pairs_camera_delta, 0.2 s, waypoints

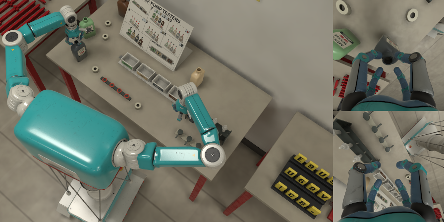R 79 9 1674, -4 41 91, -90 -42 15, 50, tips 0 -32 123, 32 0 123, 0 32 123, -32 0 123. L -498 -387 1963, -5 42 90, 64 71 -29, 41, tips 0 27 123, 27 0 123, 0 -27 123, -27 0 123. Base. Camera 1796, 4 -42 -91

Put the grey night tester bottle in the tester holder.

R: position x=+0 y=+0 z=+0 grip=+1 thumb thumb_x=+0 thumb_y=+0 thumb_z=+0 index index_x=+0 index_y=+0 index_z=+0 middle middle_x=+0 middle_y=+0 middle_z=+0 ring ring_x=+0 ring_y=+0 ring_z=+0 | L: position x=+0 y=+6 z=+11 rotation rx=-0.1 ry=+1.0 rz=+2.0 grip=+1 thumb thumb_x=+0 thumb_y=+0 thumb_z=+0 index index_x=+0 index_y=+0 index_z=+0 middle middle_x=+0 middle_y=+0 middle_z=+0 ring ring_x=+0 ring_y=+0 ring_z=+0 | base forward=+0 left=+0 turn_left=+0.0
